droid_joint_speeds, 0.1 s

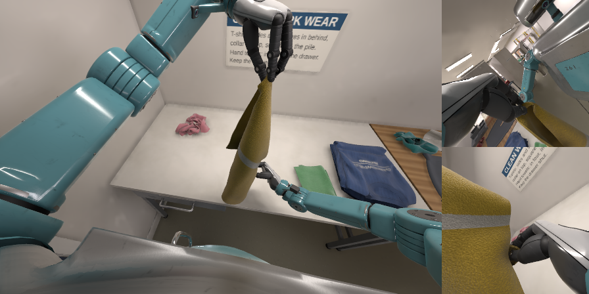R joints 49 34 -104 74 54 43 93, 427 -32 1011, -12 99 0, 99 12 0, 0, tips 16 40 126, 22 52 126, 5 49 126. L joints 91 3 -46 53 124 -103 -59, 413 -32 1403, -26 -33 -91, 56 71 -42, 0, tips 21 -35 125, 22 -51 126, 5 -45 124. Torso joints 481. Base. Head 10 50. Camera 100 13 1533, 63 11 -77, 18 -98 0

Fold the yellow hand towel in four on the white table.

[0.00, 0.00, 0.00, 0.00, 0.00, 0.00, 0.00, 0.73, 0.001, -0.151, 0.010, 0.001, 0.064, -0.008, 0.003, 0.135, 0.020, 0.00, 0.00, 0.00, 0.00, 0.00, 0.00, 0.00, 1.00, 0.000, 0.000, 0.000, 0.000, 0.000, 0.000, 0.000, 0.000, 0.000, 0.000, 0.000, 0.000, 0.00, 0.00, 0.00]
